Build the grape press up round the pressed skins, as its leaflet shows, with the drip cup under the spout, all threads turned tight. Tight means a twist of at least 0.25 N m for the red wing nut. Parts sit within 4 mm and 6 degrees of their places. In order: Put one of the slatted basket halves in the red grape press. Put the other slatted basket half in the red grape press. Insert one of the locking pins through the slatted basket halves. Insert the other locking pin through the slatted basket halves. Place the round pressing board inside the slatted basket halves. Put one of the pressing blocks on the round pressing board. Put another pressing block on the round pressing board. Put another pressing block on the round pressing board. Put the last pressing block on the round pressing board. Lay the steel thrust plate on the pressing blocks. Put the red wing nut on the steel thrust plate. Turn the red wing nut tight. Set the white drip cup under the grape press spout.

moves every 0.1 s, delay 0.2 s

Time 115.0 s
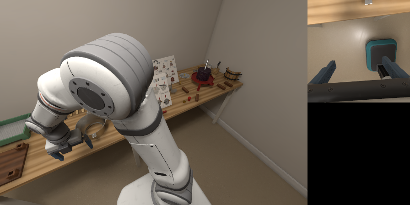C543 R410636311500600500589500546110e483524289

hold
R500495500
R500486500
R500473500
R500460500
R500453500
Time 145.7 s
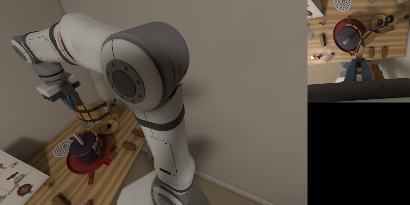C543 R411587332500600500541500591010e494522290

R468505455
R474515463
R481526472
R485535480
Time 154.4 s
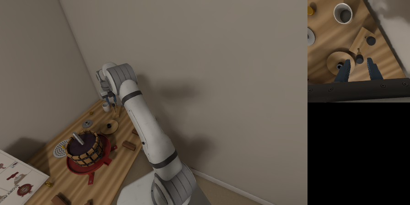C543 R418657415500600500580500560039e467561346

R500508499
R500502499500500501497
R500499500
R501499500500500500500
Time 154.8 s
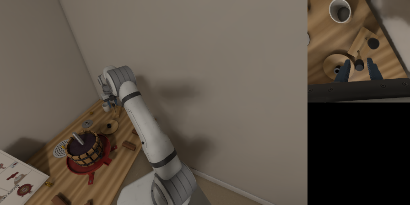C543 R418663415500600500580500560039e467563347

hold
hold
hold
R500500500500500500464
hold
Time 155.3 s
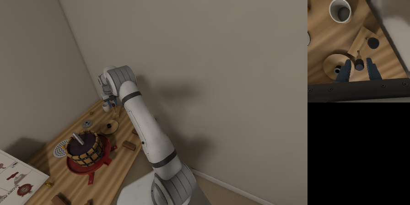C543 R419662415500600500580500560036e467563347

hold
hold
hold
hold
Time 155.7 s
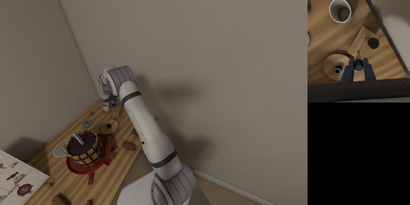C543 R419662415500600500580500560020e467563347

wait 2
R500491500
R500481500
R500468499
R501461499
R500463499
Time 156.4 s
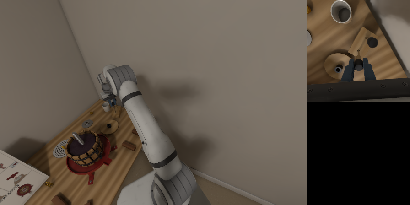C543 R419657415500600500580500560020e468560345

R500471498
R496475491500498500500
R491476482500496500500
R485474468500494499500
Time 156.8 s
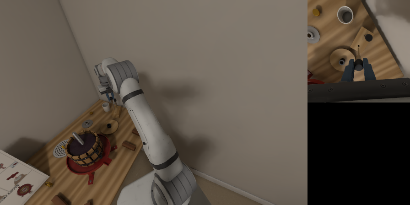C543 R418642414500600500580500560020e470554341

R480473457499492499500
R477473451499491500500
R476474449499490500500
R475475447499490499500
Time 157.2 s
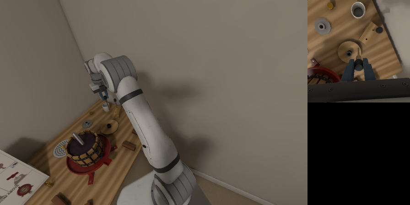C543 R411631399500600500574500568020e469545330

R475476447499490499500
R475477447499489500500
R475477447499489500500
R475477447500490500500
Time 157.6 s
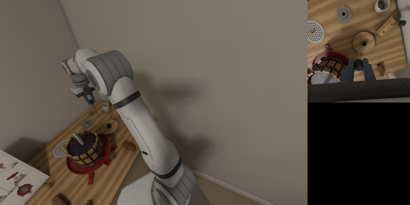C543 R401621376501600499562500578020e469539317

R475479447499490500500
R476481449499490500500
R477484453499491499500
R482491462500493499500
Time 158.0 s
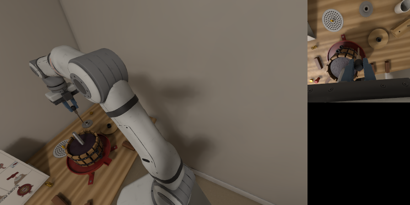C543 R391612356502600499551500586020e468536309

R487498473500495500500
R493504485499497500500
R498507494
R500506499
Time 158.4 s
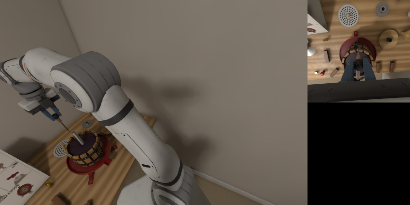C543 R383608339503600499541499591020e465535302

R500502500
hold
hold
R501507500
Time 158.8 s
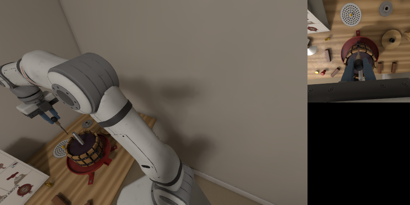C543 R382610337503600499540500592020e464535301

R501514499
R501518499
R501519499
R501519500
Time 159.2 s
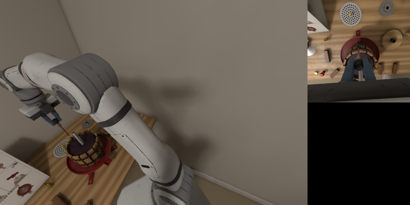C543 R383615337503600498540500592020e464536302

R501521500
R500527500
R500533500
R499534500
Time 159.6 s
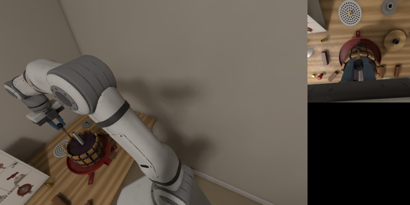C543 R383625337503600499540500592020e462537303

R500531500
R500524500
R500515500
R501507500
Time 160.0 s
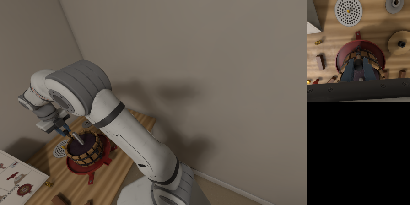C543 R382639337503600499540500592020e458541304

hold
hold
hold
R500500500500500500512
hold
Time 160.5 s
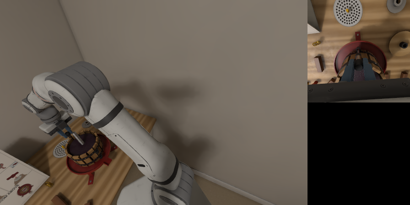C543 R383641337503600499540500592020e457541304

hold
hold
hold
hold
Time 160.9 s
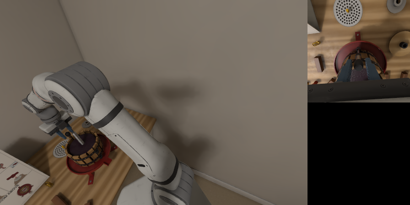C543 R383641337503600499540500592032e457541304

R500490500
R500480500
R502474505
R504474512
R508479523
